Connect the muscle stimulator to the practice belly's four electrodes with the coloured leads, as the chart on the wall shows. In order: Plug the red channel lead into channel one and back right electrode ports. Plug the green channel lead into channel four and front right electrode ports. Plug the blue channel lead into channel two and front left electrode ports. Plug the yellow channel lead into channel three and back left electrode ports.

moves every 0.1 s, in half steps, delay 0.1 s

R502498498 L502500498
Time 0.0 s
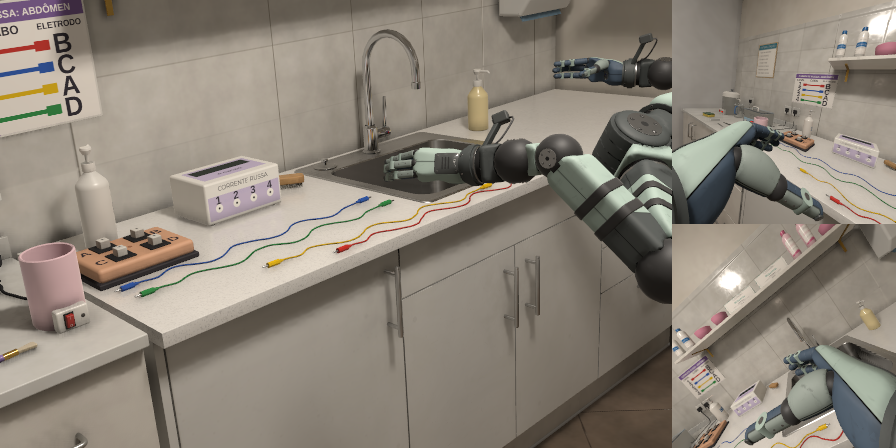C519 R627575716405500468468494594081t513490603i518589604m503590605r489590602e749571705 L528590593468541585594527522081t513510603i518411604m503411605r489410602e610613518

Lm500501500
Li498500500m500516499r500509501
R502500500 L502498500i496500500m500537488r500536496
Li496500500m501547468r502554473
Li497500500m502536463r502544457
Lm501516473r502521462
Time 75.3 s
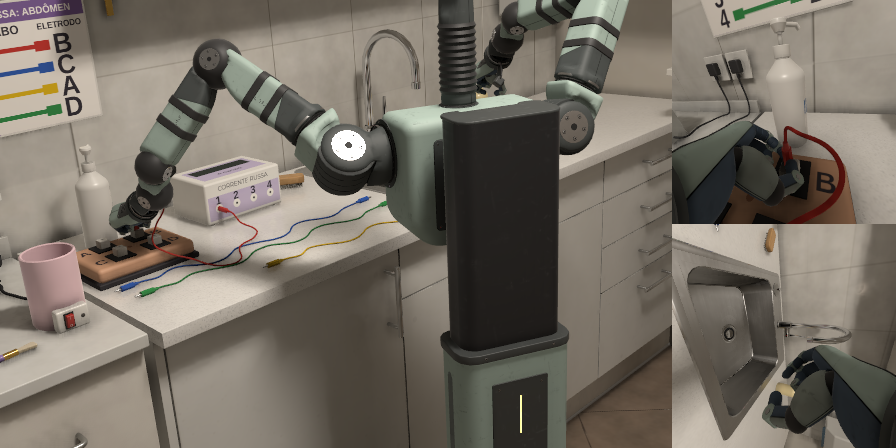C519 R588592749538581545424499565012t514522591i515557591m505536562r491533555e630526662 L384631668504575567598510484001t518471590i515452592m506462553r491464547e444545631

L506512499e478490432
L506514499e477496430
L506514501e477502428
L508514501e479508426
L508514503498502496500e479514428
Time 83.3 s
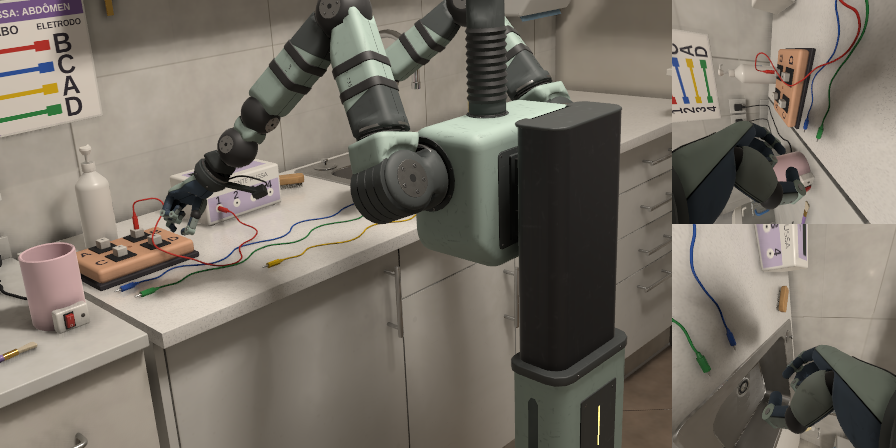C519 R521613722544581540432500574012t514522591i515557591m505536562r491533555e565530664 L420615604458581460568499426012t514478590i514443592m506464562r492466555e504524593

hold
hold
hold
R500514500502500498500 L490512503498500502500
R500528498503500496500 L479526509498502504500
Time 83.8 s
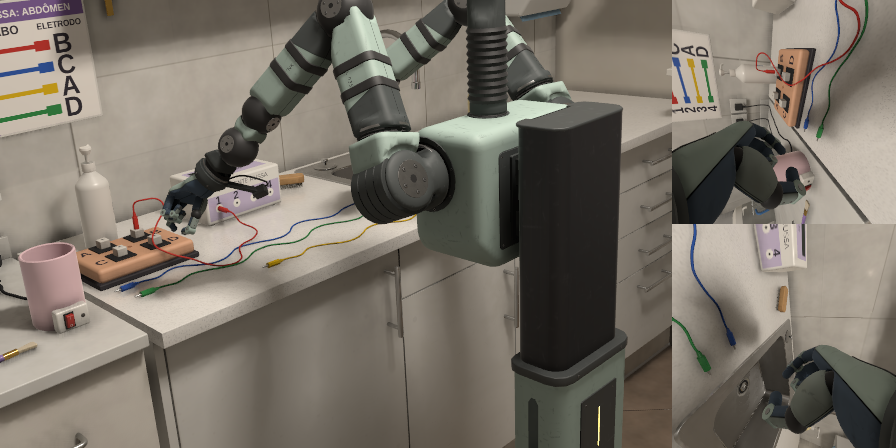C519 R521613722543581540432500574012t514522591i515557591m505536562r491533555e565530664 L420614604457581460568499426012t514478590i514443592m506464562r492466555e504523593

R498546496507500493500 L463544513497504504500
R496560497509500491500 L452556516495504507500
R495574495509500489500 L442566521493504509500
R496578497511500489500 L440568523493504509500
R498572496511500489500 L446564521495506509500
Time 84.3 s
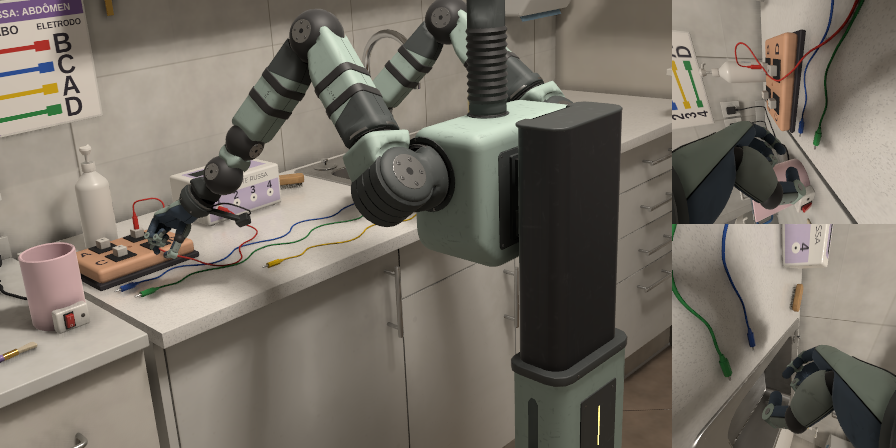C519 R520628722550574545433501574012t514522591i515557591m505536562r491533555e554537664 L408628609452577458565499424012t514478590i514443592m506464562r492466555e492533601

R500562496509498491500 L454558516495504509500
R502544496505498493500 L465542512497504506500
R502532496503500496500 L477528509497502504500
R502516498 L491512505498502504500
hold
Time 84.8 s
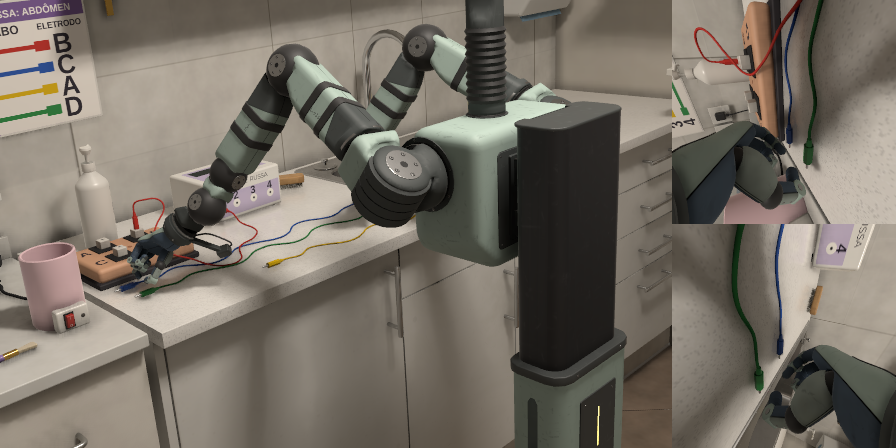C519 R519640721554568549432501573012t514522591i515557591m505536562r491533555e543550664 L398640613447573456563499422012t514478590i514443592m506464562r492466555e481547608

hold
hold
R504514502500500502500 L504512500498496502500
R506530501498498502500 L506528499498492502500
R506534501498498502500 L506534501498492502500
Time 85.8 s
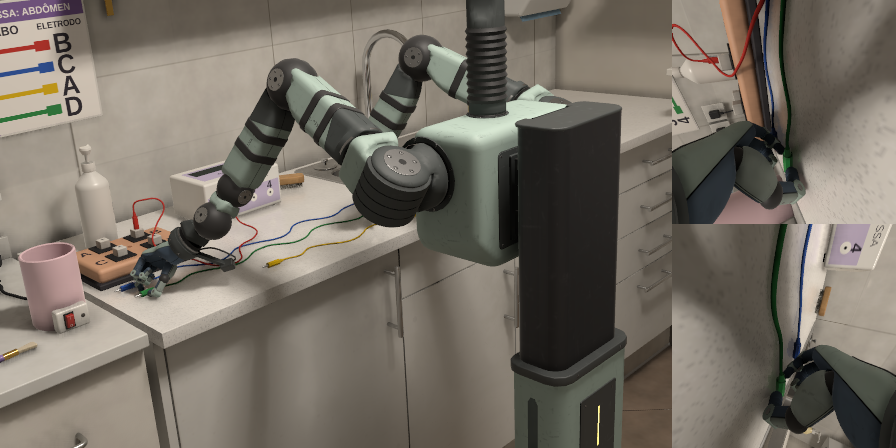C519 R520647721553569549432500573012t514522590i515557591m505536562r491533555e541555666 L399647613447571454566501425012t514478590i514443592m506464562r492466555e480554612

hold
L502500500
R500500500
R500500502
hold
R502500500 Lt500501501
hold
Rt501500500
Rt501503500i500497500 Lt500497500i500503500
Rt501505500i500496500 Lt501495500i501505500
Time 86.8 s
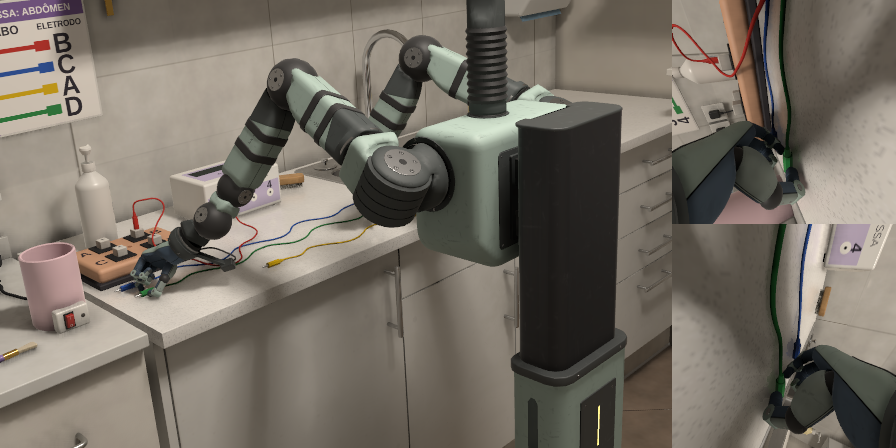C519 R520647722553569549432500573012t514522590i515556591m505536562r491533555e541555666 L399646613447571454566500425012t514478591i514443592m506464562r492466555e480554612

Ri500496500
Ri501496500 Li501505500
Ri500496500 Li500505500
Rt500502500i500496500 Li500505500
Rt500502500i500496500 Lt500498500i500505500
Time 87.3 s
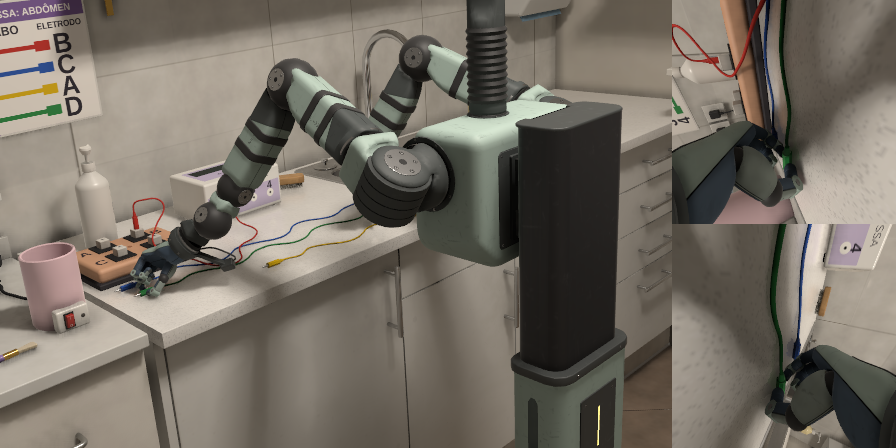C519 R520647722553569549431500573004t514527590i515551591m506536562r491533555e541555666 L399646613447571454566501425004t514473590i515450592m506464562r492466555e480554612

Rt500503500i500496500 Li501505500
Rt500498500i500497500 Lt501498499i501503499
Rt501506497i501494497m500500499r500500499 Lt501490494i502510493m500500498r500500498
Rt502514492i503487492m500500497r500500498 Lt502483489i503516488m500500497
Rt503520487i504483487r500500497 Lt502481488i504518487r500500497
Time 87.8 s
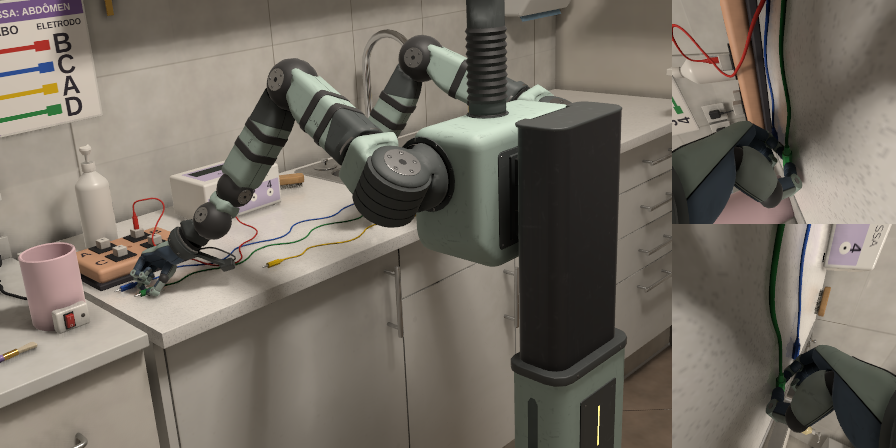C519 R520647722553569550431500573002t514528590i515548591m506536561r491534555e541555666 L398646613447571454566501425001t515472590i515452591m506464561r492466555e480554612

Rt503519488m500500497 Lt503480488i505519487m500500497
Rt503521488i504481487m500500497r500500498 Li504519486m500500497r500500498
Rr500500498 Lr500500498
Rm500500497r500500498 Lm500500497r500500498
Rt503520487i504481486r500500498
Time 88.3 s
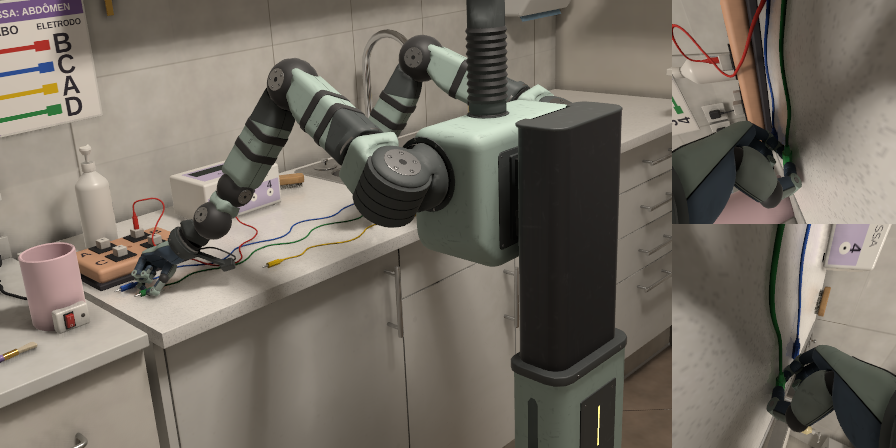C519 R520647722553569550432500573001t514529590i516548592m506536557r491534551e541555666 L398646613447571454566501425001t515471590i515452592m506464557r492466551e480554612

Lm500500498r500500498
Rm500500498r500501498
Lm500499498r500499498
hold
R502490500m500501499r500501499 L504492500
R500470498498496500500 L504472502502498498500
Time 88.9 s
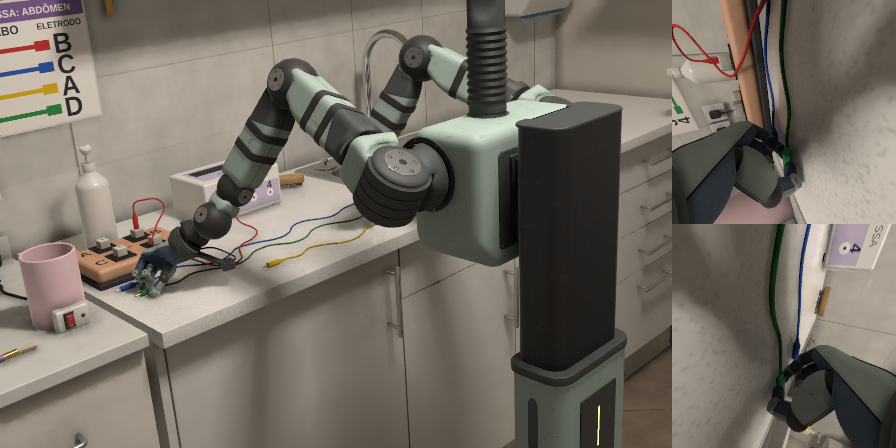C519 R520647722553569550431500573001t514529590i516548592m506537554r491535548e541555666 L399646613447571454566501425001t515471590i516452592m506463553r492465548e480554612

R493444495498490500500t503518488i504482487m500501499r500501499 L504446503509496495500t502482489i504518487r500499499
R487428492498480500500t502514492i503486491m500501499r500501498e537442493 L509428505517492492500t501486492i503514491m500499499
R481424490498472500500t502509495i502490494e548440496 L511424507525490487500t501491495i502510494r500499498
R475434491496466502500r500501499 L509434509528488484500
R471448491494464501500t501509495 L505446511530486482500
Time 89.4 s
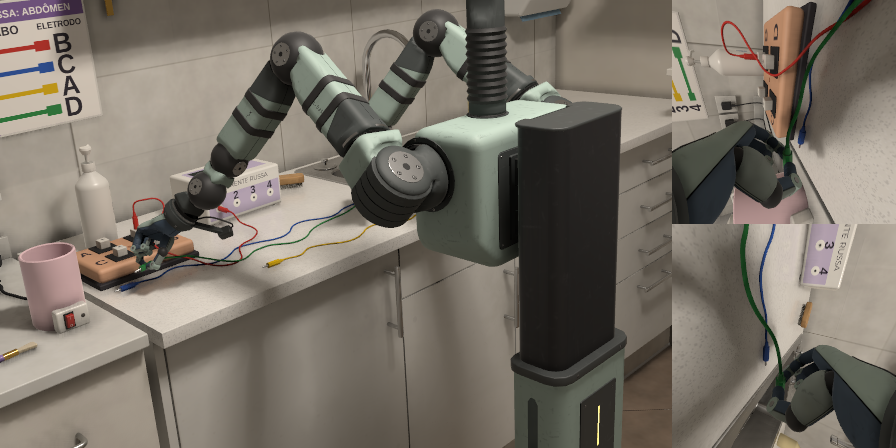C519 R516632720544570556421501561002t515529590i517548592m506538552r491536546e548543664 L400632614455581461571505429002t515472590i516452592m506462552r492464547e483542605

R469460494494462501500 L505454511532486482500
R469470496494462501500 L505460509532486484500
R469472496494462501500t501510495 L505464507530486484500
R471474493496462500500t501509496 L507466507530486482500
R473478495496460500500 L507468507532486482500
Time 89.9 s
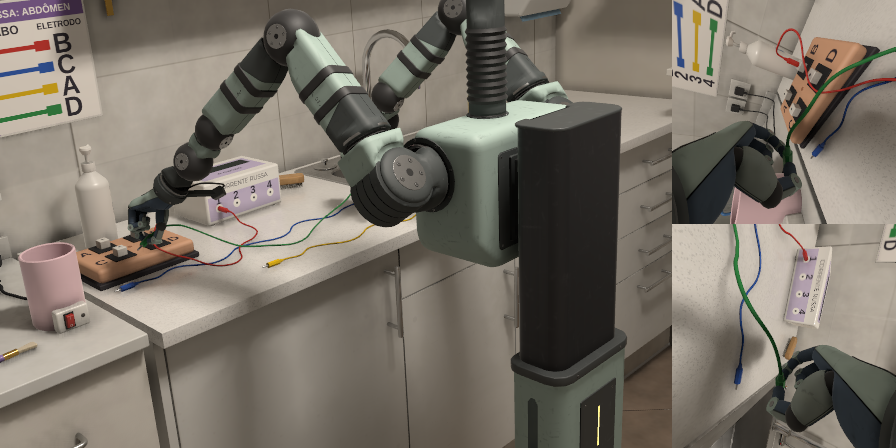C519 R507623719524573564405504531002t515529590i518548592m506538552r491537546e561534666 L402622618472594481580512441002t515472590i517452592m506462552r492464546e482532592

R471480495494460501500t502509496 L505470505532486484500
R471478495494462501500 L505472505530486484500
R471478495494462503500 L505474507530486482500
R471478497494462503500 L505476507530486484500
R471480497494462501500 L507476505530486484500
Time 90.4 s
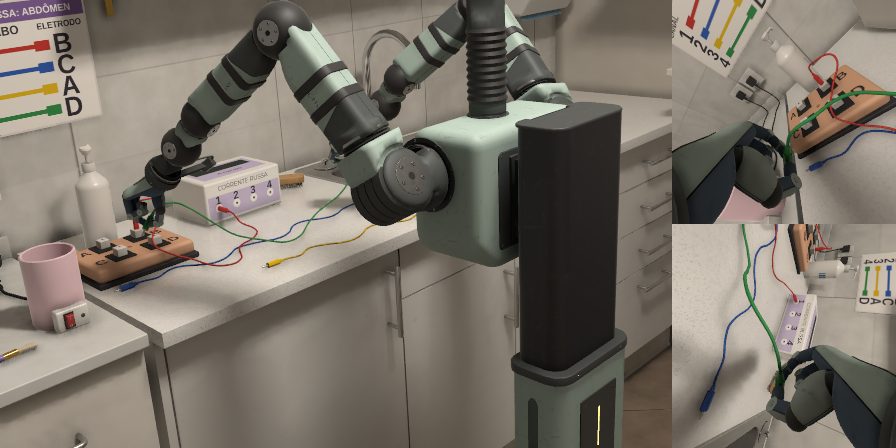C519 R498618718500576564400503497002t515529590i518548592m506538552r491537546e572532671 L403615620488599506589513456002t515472590i517452592m506462552r492464546e480527579

R471480497496460500500 L507476505532486484500
R469478496496460500500 L507474505532486482500
R471478495494462501500 L507476505530488482500
R471478495494462501500 L505476505530486484500
R471480497494462501500 L505478507530486484500
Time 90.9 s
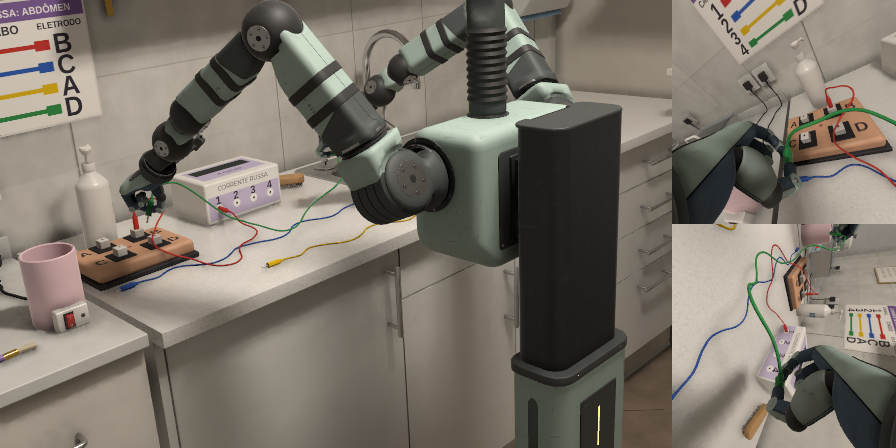C519 R489613716479579557407503463002t515529590i518548592m506538552r491537546e577535677 L404608622501595533595510470002t515472590i517452592m506462552r492464546e477526567

R471480497496462502500 L507478507530486484500
R474482499496464502500t502509496 L507478505528488484500
R478482499496470500500 L506482503525490487500
R484486498496478500500 L506486503519492490500
R490492497498486500500 L504490502511494495500
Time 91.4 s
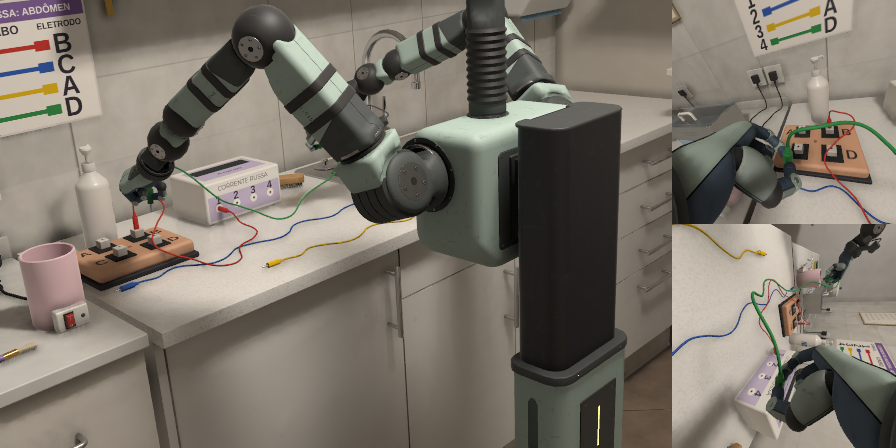C519 R481608716463581545423500436002t515529590i518547592m506538552r491537546e575540682 L405603625508583555598503482002t515472590i517452592m506462552r492464546e474527557

R498496498
hold
L504498500
hold
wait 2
R504498500 Lt502491496m500500501r500500501
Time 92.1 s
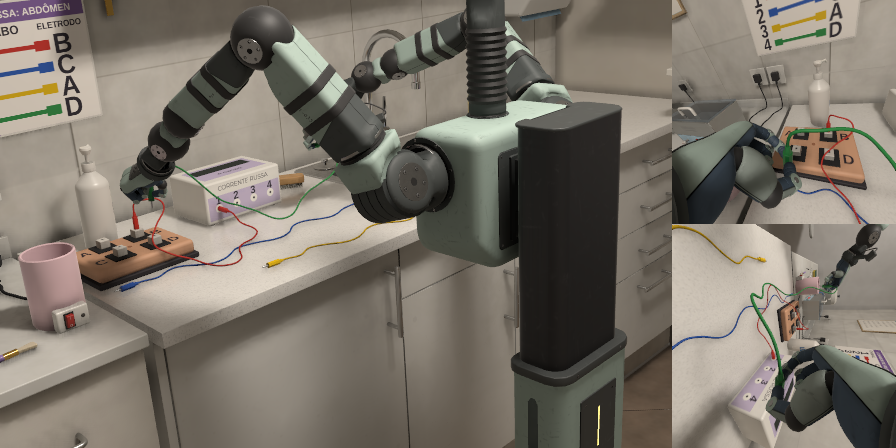C519 R480608715461581543426500433002t515529590i518547592m506538552r491537546e574542683 L406602625508581558599502484002t515472590i517452592m506462552r492464546e474527555

hold
hold
hold
hold
B504500500
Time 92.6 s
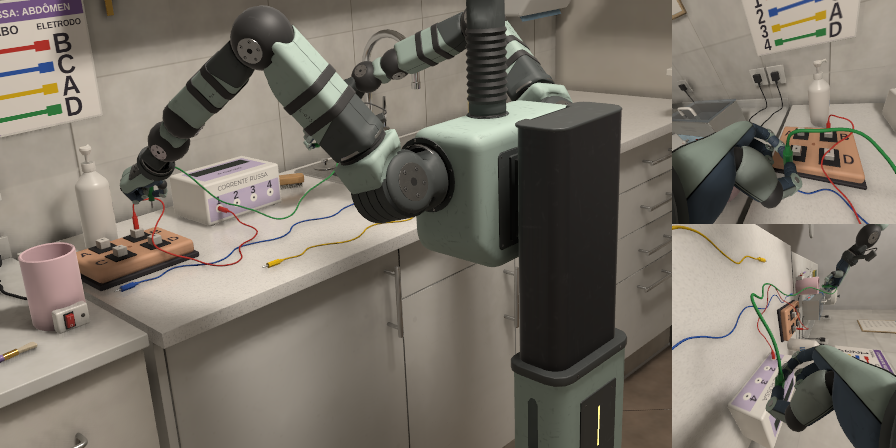C519 R480608715461581543426500433002t515529590i518547592m506538552r491537546e574542683 L406602625508581558599502484002t515472590i517453592m506462553r492464547e474527555

B513500500
B525501500
B534502501
Rt503509496 B536502501
B530501500
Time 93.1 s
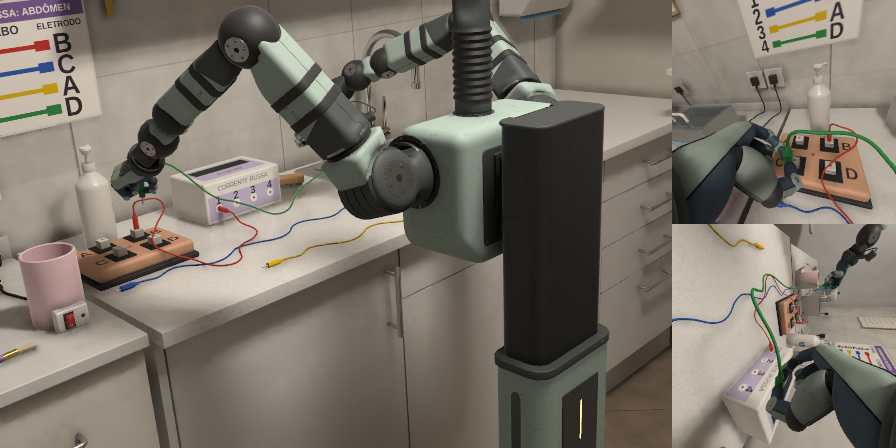C519 R472608723461581543426500433002t515529590i518547592m506538552r491537546e568542689 L398602633508581558599502484002t515472590i517453592m506462553r492464547e467527562

B517500500
hold
hold
hold
hold
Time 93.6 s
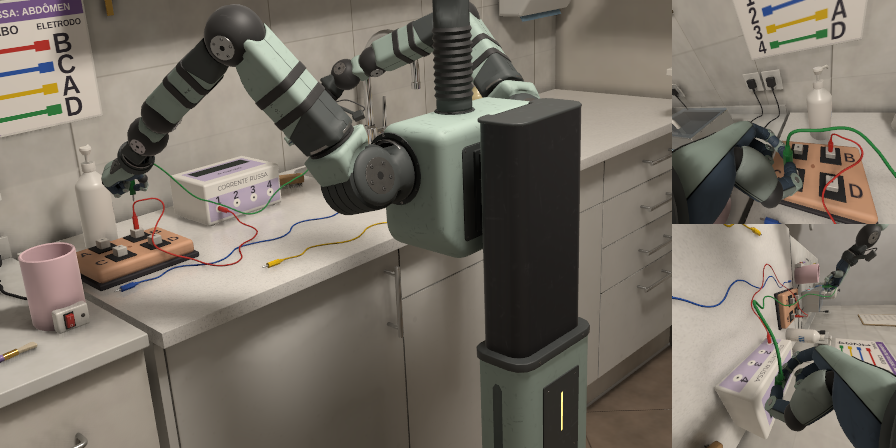C519 R469607727461581543426500433002t517528590i518547592m506538552r491537546e563541695 L395601636507581558599503484002t515472590i517453592m506462553r492464547e463527567

hold
hold
hold
hold
hold
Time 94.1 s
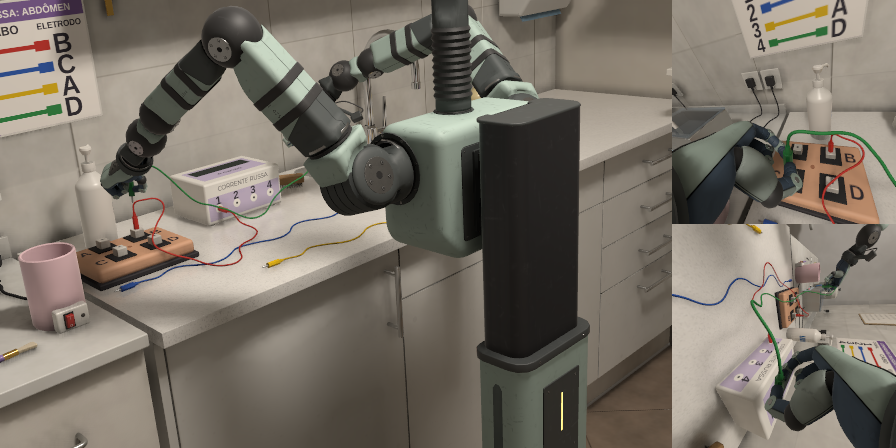C519 R467608728461581543426500433002t517529590i518547592m506538552r491537546e562542695 L393603637508581558599502484002t515472590i517453592m506462553r492464547e462527567

hold
hold
hold
hold
hold
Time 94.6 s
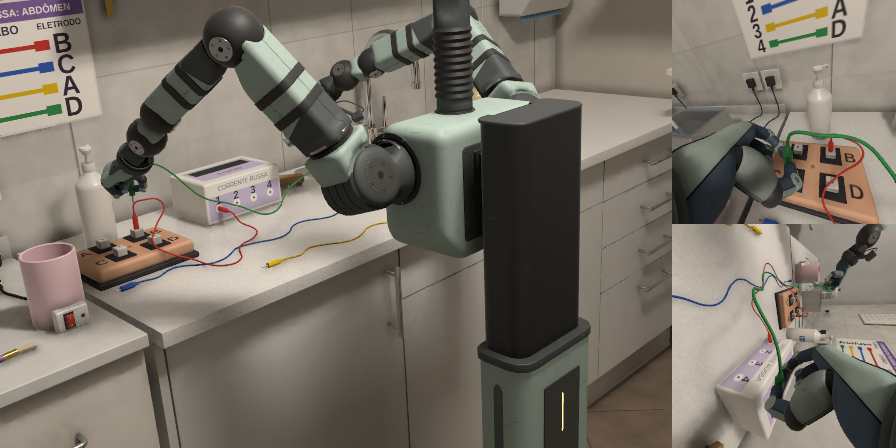C519 R468608728461581543426500433002t517529590i518547592m506538552r491537546e562542695 L394603637508581558599502484002t515472590i517453592m506462553r492464547e462527567

hold
hold
hold
hold
hold
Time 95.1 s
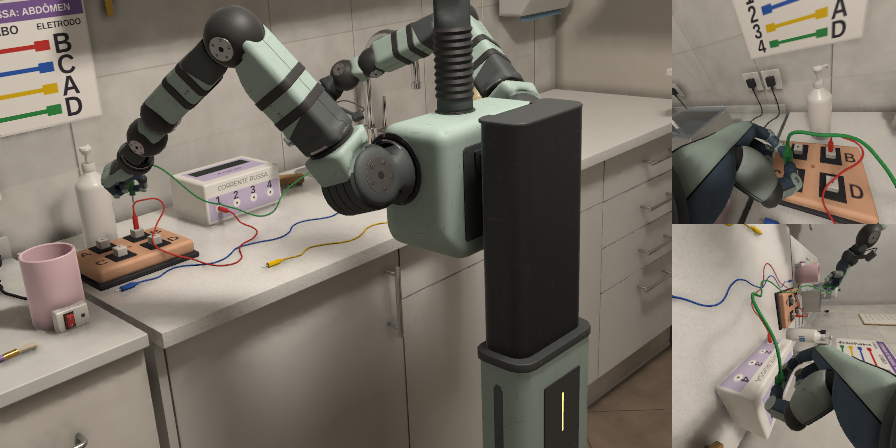C519 R468608727461581543426500433002t517528590i518547592m506538552r491537546e562542695 L394602637508581558599502484002t515472590i517453592m506462553r492464547e462527567

hold
hold
hold
hold
hold
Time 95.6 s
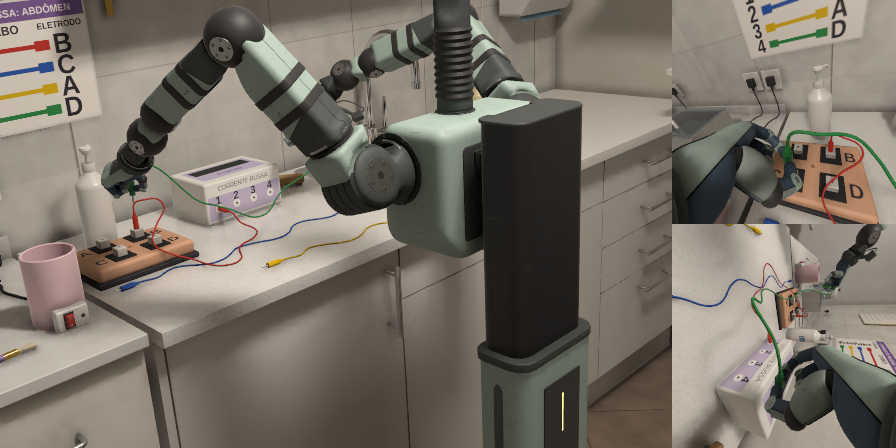C519 R468608727461581543426500433002t517528591i518547592m506538552r491537546e562542695 L394602637508581558599502484002t515472590i517453592m506462553r492464547e462527567

hold
Lt503491496i501510493
hold
hold
hold
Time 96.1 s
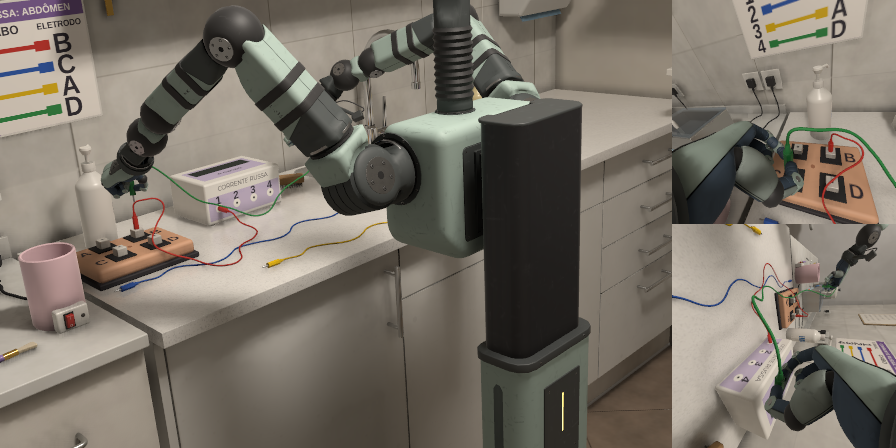C519 R468608727461581543426500433002t517528591i518547592m506538552r491537546e562542695 L394602637508581558599502484002t517472591i516453591m506462553r492464547e462527567

hold
hold
hold
hold
hold
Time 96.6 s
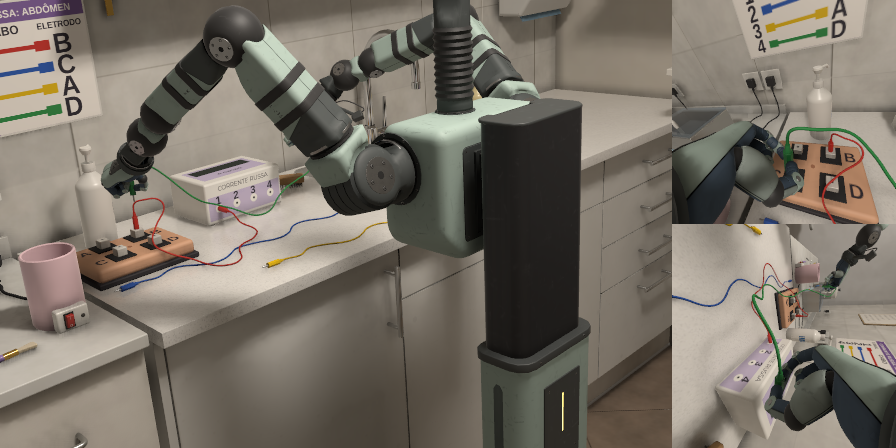C519 R468608727461581543426500433002t517528591i518547592m506538552r491537546e562542695 L394602637508581558599502484002t517472591i516453591m506462553r492464547e462527567

hold
hold
Lt500490496i502509495
R502500498 L502498502
R496516497502500504500 L502504514504500500500
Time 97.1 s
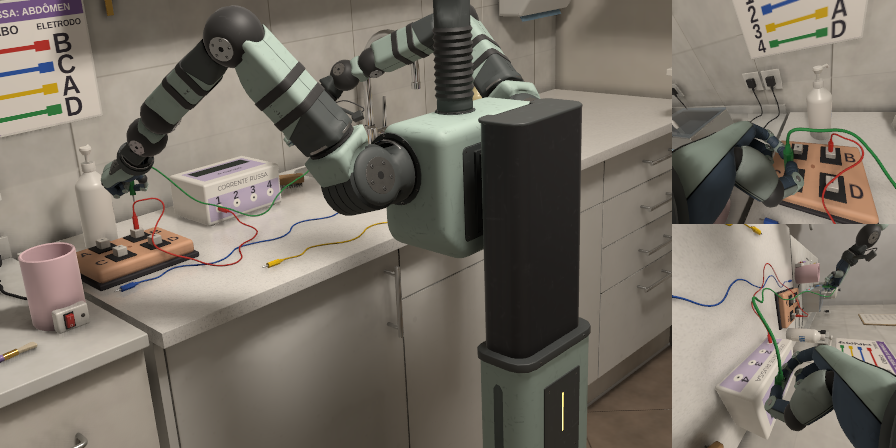C519 R468608727461581543426500433002t517528591i518547592m506538552r491537546e562542695 L394602637508581558599502484002t517472591i517453591m506462553r492464547e462527567

R485538494507498505500 L502512532508500499500t500491496i499510494
R475562493511498509500 L501524556514500498500
R467580490513496510500 L499532573516500500500
R465588490514496512500 L500544566516500500500t503491496i496510493
R465586490514496512500 L502550546512500499500
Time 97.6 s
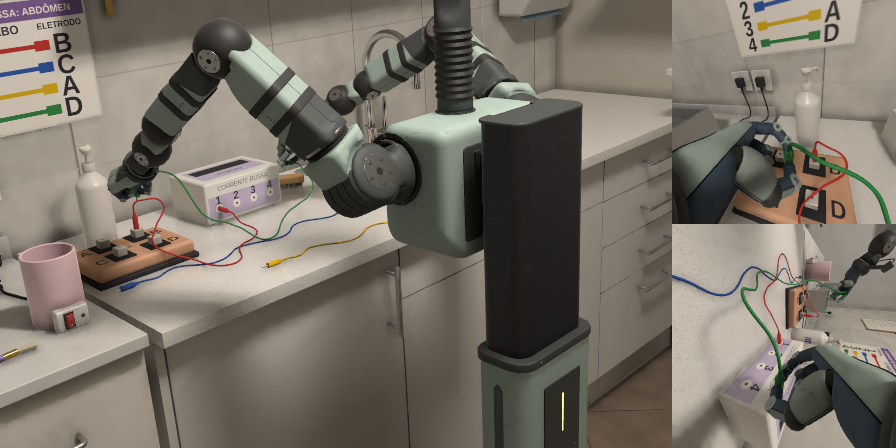C519 R461622726455575548427500431002t517528591i518547592m506538552r491537546e557547697 L393608650509575566599503484001t514471590i522455591m506462553r492464547e457532573

R475576493509498509500 L503556522
R485562496505500505500 L503556506i502509494
R491540505502500504500 L502550500502500502500
R493526509 L502540498
R495510509 L502524498
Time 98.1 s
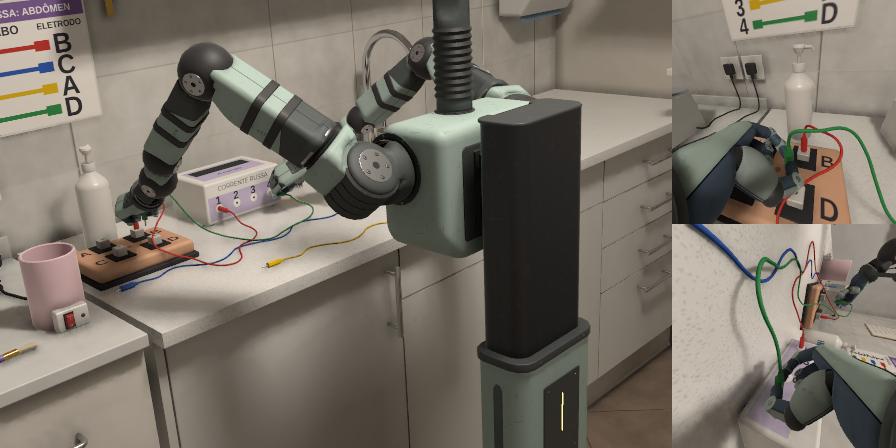C519 R455638726450569552428500431002t517528591i518547592m506538552r491537546e548560700 L393622655509572569599503484002t517472591i519454592m506462553r492464547e449541579

R498502502 Li498510493
hold
hold
R504498500
hold
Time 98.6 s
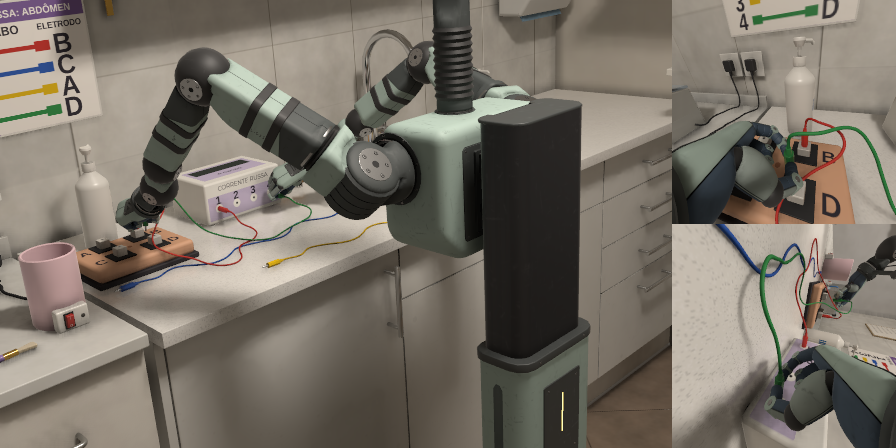C519 R454639726450569552428500431002t517528591i518547592m506538552r491537546e547562700 L393624655509572569599503484002t516472591i520454592m506462553r492464547e447543579

L504502500496498497500
L506504499491498491500
L508506501489498489500
L512506501489500489500
L518504500493500493500
L524500497t503490495i498510493
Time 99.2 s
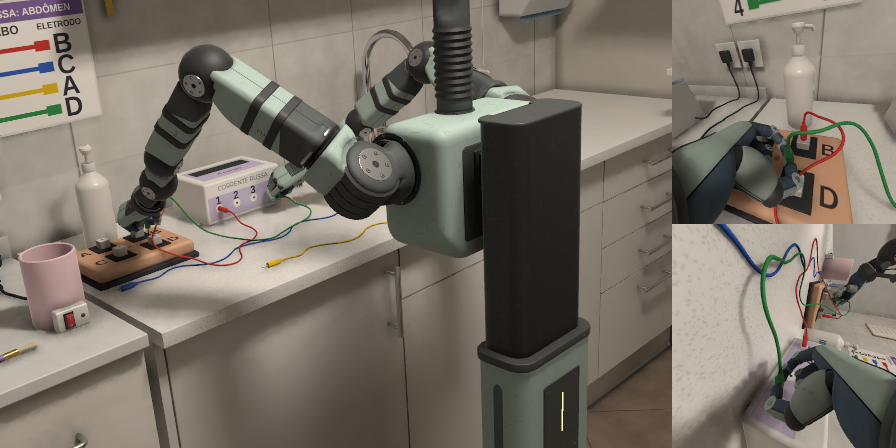C519 R454639727450569552428500431002t517528591i518547592m506538552r491537546e547562700 L394626655513576564599495485002t516472591i520454592m506462553r492464547e448542582

L528498497
L528498497
L516498500i501509495
L498496500
L486494500
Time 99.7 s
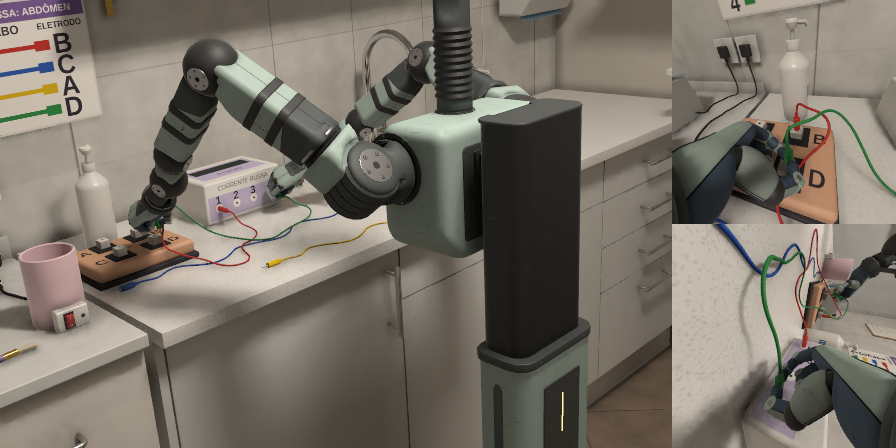C519 R454639727450569552428500431002t517528591i518547592m506538552r491537546e547562700 L399627654514576563599494485002t518473591i517453591m506462553r492464547e450540582

L484494500i498510493
L490496499
hold
Li500509494
hold
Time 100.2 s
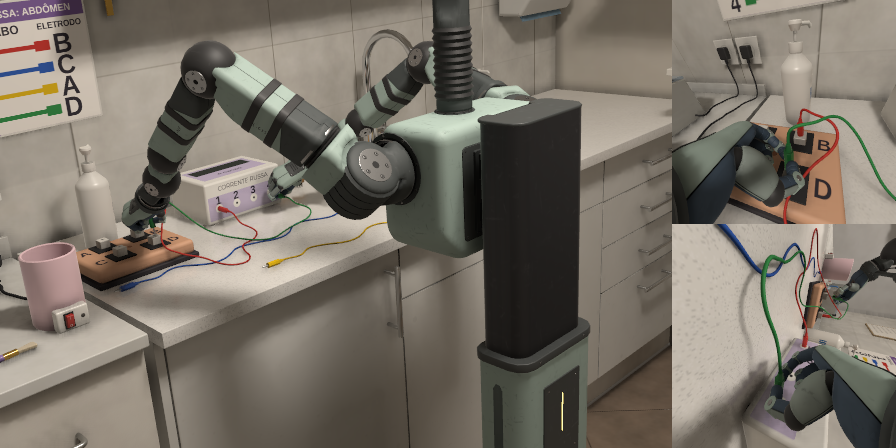C519 R454639727450569552428500431002t517528591i518547592m506538552r491537546e547562700 L396626655515576563599494485002t518472591i516453591m506462553r492464547e449540582

Lt500490495i501508495
hold
L502494500500500502500
L504488500502500504500
L504486500509500509500
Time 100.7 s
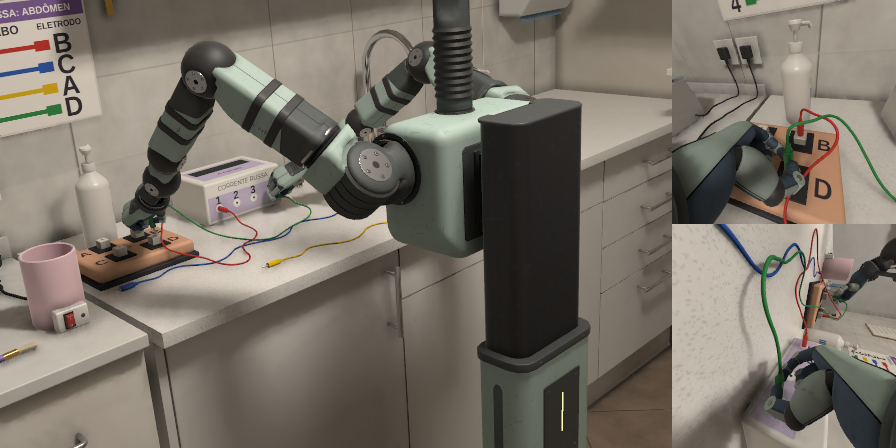C519 R454639727450569552428500431002t517528591i518547592m506538552r491537546e547562700 L396626655514576563599494485002t518472591i515453591m506462553r492464547e450540582

L504490498516502516500
L502496498519502520500
L502500498519500520500
L502504500514500514500
L504510500507500509500
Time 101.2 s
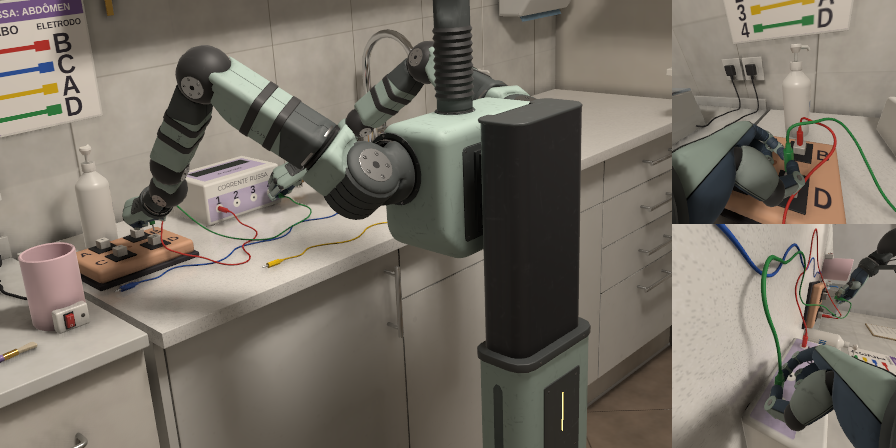C519 R454639727450569552428500431002t517528591i518547592m506538552r491537546e547562700 L396624655505569572598509485002t518472591i515453591m506462553r492464547e447542578

L504510502t499490495
hold
hold
hold
hold
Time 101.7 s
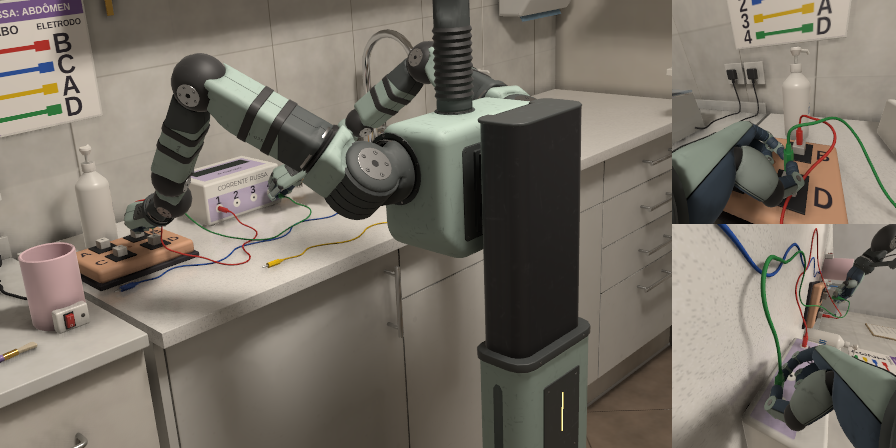C519 R454639727450569552428500431002t517528591i518547592m506538552r491537546e547562700 L396626655502567574598513485002t517472591i515453591m506462553r492464547e446545579

hold
R502496502502500500500 L502500498500502496500
R500494504502502500500 L502504498501502494500
R498494504 L502506498501500494500
R497496504 L502506500
R497498504 L502504500
